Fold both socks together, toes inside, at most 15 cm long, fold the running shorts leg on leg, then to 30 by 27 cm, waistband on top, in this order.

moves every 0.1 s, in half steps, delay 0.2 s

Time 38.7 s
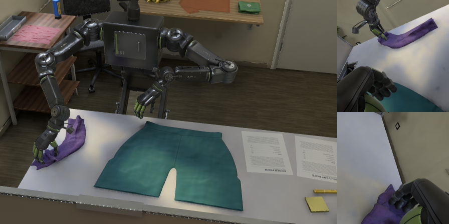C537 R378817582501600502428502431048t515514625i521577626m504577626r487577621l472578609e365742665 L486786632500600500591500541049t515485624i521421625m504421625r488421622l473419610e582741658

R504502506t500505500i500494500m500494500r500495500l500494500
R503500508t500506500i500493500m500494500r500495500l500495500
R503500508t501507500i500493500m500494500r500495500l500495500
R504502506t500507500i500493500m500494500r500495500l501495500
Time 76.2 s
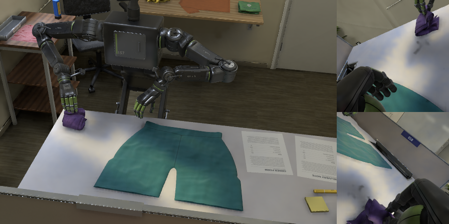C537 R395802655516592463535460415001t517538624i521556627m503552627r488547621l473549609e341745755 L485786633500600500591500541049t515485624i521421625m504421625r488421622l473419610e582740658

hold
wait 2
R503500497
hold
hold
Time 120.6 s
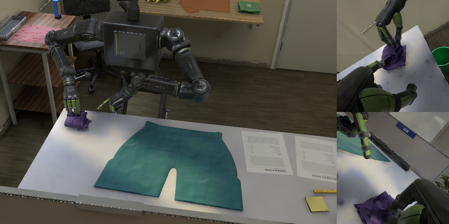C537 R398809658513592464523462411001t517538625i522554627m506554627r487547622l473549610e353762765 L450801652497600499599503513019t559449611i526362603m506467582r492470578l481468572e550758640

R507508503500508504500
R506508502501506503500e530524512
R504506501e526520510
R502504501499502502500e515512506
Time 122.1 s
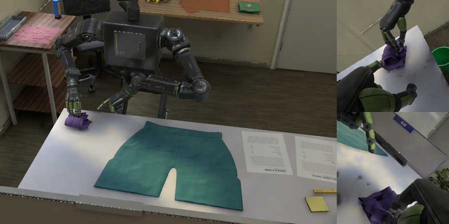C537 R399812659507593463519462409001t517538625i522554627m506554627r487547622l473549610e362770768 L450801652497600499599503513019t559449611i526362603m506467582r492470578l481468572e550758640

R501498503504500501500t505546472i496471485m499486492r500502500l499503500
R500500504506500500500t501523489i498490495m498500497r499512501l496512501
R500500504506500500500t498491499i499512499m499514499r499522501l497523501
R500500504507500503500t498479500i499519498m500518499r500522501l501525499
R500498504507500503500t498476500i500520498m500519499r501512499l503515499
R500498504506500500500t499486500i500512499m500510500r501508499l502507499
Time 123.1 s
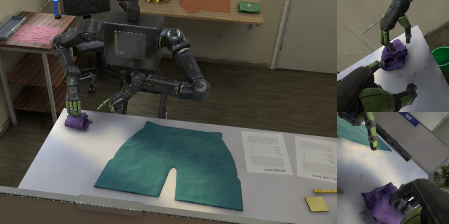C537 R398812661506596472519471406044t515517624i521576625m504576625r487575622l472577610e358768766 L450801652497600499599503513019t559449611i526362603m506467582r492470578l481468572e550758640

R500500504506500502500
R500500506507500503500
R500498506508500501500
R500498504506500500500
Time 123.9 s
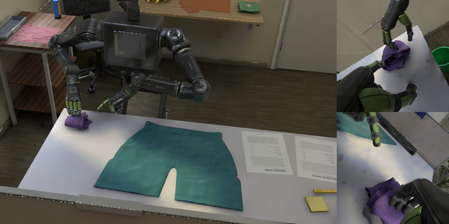C537 R398812663504598480519479404042t515518624i521576625m504576625r487576622l472577610e356767764 L450801652497600499599503513019t559449611i526362603m506467582r492470578l481468572e550758640

R502500501500498500500
R502498501
R499496502498496499500
hold
R499494502497496501500
R499492502497494501500
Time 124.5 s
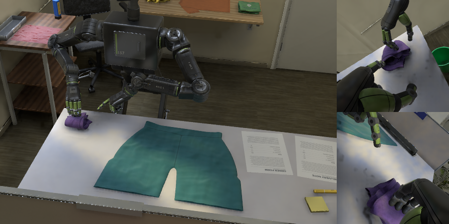C537 R398812663505598479522478405042t515518624i521576625m504576625r487576622l472577610e354765764 L450801652497600499599503513019t559449611i526362603m506467582r492470578l481468572e550758640

R501490503498494499500
R500488500496494499500
R500488500496494499500
R500488500498494499500
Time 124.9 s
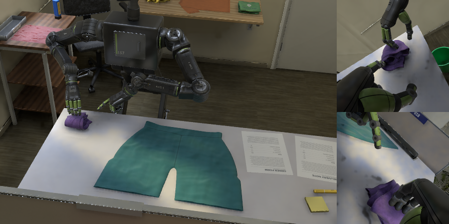C537 R398810664506597477525477406042t515518624i521575625m504575625r487576622l472577610e352761764 L450801652497600499599503513019t559449611i526362603m506467582r492470578l481468572e550758640

R500484500498494499500
R500484500496494499500
R501482496496494499500
R500480494497494501500
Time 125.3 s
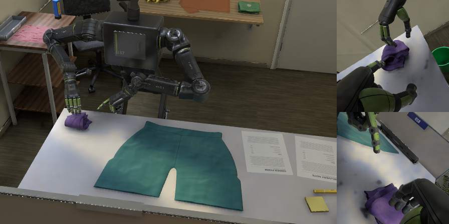C537 R397808664508597476529474408042t515518624i521575625m504575625r487576622l472577610e349756763 L450801652497600499599503513019t559449611i526362603m506467582r492470578l481468572e550758640

R499476491497494501500
R499476491496494499500
R500476489496494499500
R499476487498496499500
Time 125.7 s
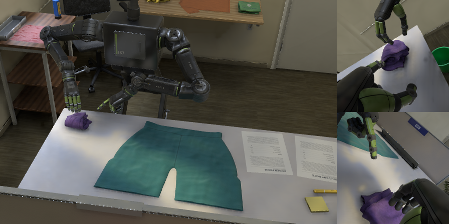C537 R397803662510596473534472410042t515518624i521575625m504575625r487576622l472577610e345751760 L450801652497600499599503513019t559449611i526362603m506467582r492470578l481468572e550758640

R499476487498496499500
R500478489498496499500
R499482491498496499500
R501484492
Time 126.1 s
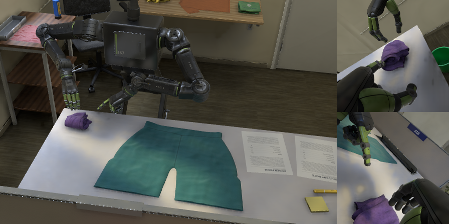C537 R397798659512595472537470412042t515518624i521575625m504575625r487576622l472577610e342746757 L450801652497600499599503513019t559449611i526362603m506467582r492470578l481468572e550758640

hold
hold
R502498501
hold
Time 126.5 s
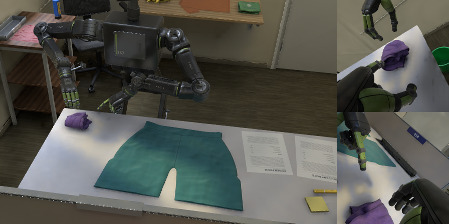C537 R397796658512595472538469413042t515518624i521575625m504575625r487576622l472577610e341745755 L450801652497600499599503513019t559449611i526362603m506467582r492470578l481468572e550758640

B500500499
B503505490
B507512473
B512520455
B516525444
B517527441
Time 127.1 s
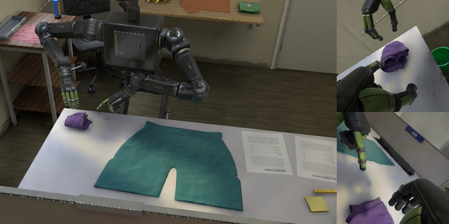C537 R395796660511595471533469411042t515518624i521575625m504575625r487576622l472577610e348745761 L448801651497600499600503508019t559449611i526362603m506467582r492470578l481468572e548758631

B516525445
B512519456
B507511474
hold
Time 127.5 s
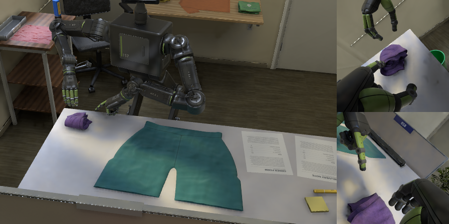C537 R396796663505595470517470406042t515518624i521575625m504575625r487576622l472577610e364745772 L446801645496600500599504491019t559449611i526362603m506467582r492470578l481468572e540758610

hold
hold
hold
hold
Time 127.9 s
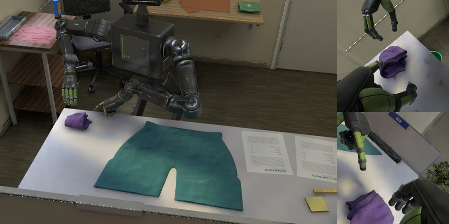C537 R395796664505595470514469406042t515518624i521575625m504575625r487576622l472577610e366745773 L444801645497600500599503488019t559449611i526362603m506467582r492470578l481468572e539758608

R503496493t500504500i500497500m500497500r500495500l500498500 L505492487t495509505i498510509m500496512r499496511l500498509
R502496490t500505500i500496500m500495500r500494500l500497500 L505484478497498501500t469531514i495551523m498465543r496462543l493472534
R503496488t500505500i500496500r500494500l500497500 L505480472496496500500t457536512r496462540l491462534
R503494486t500504500i500496500m500495500l500497500 L506478470496496500500t465527506i498534509
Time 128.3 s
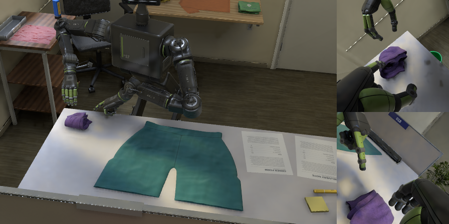C537 R395796663505595470515469406038t515521624i521574625m504574625r487573622l472576610e365745771 L445800643496600500599504488022t556454615i525369610m506465592r491468587l480467580e540756608

R502494484500498500500i500496500l500496500 L506476464496496500500t483514500i499515501
R503494482t501508498i500496499 L505476461496496500500t495505499i500511499
R506492481t500501500i500499500 L506476457495496502500t499513500i500511500
R504492480502498501500t501508498i500497499m500498499 L507476455493496501500t500512500i500512500
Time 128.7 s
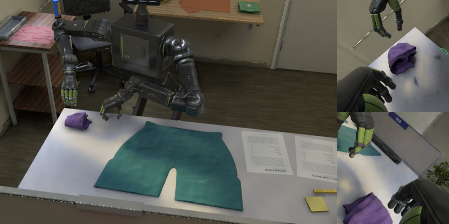C537 R395795660505595470515470406028t515525624i521568625m504568625r487569622l472572610e362744767 L446796636496600496600503491048t515487625i521417626m504432625r487432621l472430609e542752607

R505492478t500497501i500502501m500501500 L507476451494494500500t500497500i500501500m500501500
R505490478i500501501m500501501e489506474 L506478448494494500500t501474497i500505498m501505498
R506490479t499495501m500501501 L504480448493496501500t500494499i500505500m501500500
R507490477500498500500 L505480446493496501500t500493499i500504500m500498500
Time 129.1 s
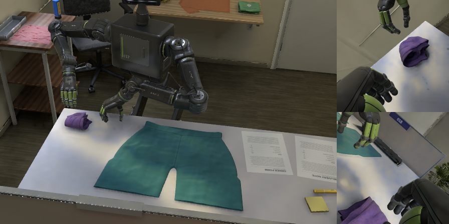C537 R395794656505596471516471406024t516529624i521568625m504568625r487569622l472571610e358745761 L446791625496600491600503495047t515492625i521426625m504433625r487432621l472430609e546748606

R507490477 L505482444491496501500t500496501i500502501
R507488477500498500500 L504484441491496501500t500494500
R509488478500498500500 L502486441491496501500t500495500
R512488477500498500500 L502490441494498500500t501487497i500507498m500503499
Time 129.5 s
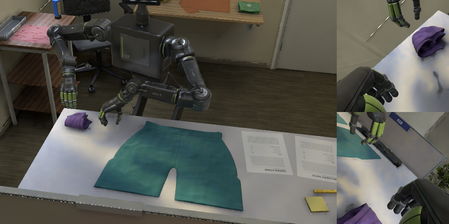C537 R396791650505596471517471406028t515526624i521568626m504568626r487569622l472571610e358751756 L447787611496599485600504498031t515478625i521432626m504432625r487432621l472430609e548744606

R512488477502498501500 L501494440494498500500t502473492i500514496m500507498
R511486478502498501500 L501496440491498501500t500497499i500502499m500501500
R511486478 L499500439491500501500t499510503i500493502m500497501e497490497
R513488479500498500500 L498504441491500501500
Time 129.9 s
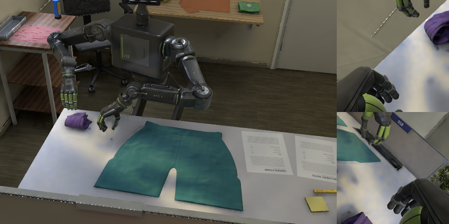C537 R398790645506596472518472406028t515526624i521568626m504568626r487569622l472571610e359758749 L447786599497598480600503499005t517460620i521441623m504437624r487432621l472430609e548743605

R513488479 L498506441491500501500
R513486479500498500500 L498508441490500503500
R515486480499496502500 L499510444490500503500
R515486480 L499514444493500501500
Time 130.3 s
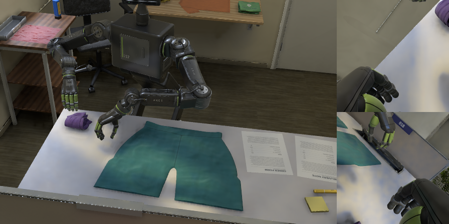C537 R400787640506596473519472406028t515526624i521568626m504568626r487569622l472571610e360764742 L446788585496596474600504499026t515474624i521432625m504433625r487432621l472430609e546742605

R516486481502498501500 L499516444493498501500
R516488483 L496518445491498501500
R515488484500498500500 L495520448493500501500
R515486484500498500500 L498522452493500501500
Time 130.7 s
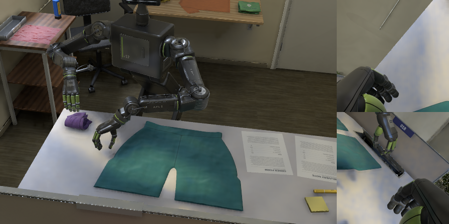C537 R403785636506596474522473406028t515526624i521568626m504568626r487569622l472571610e361768734 L445791571495595468600505500026t515474624i521432625m504433625r487432621l472430609e543744604

R515486484500498500500 L497522454492500503500
R516488487 L496522455493500501500
R515490489502498501500 L495522459493500501500e477506497
R513490490 L496522462e479504498
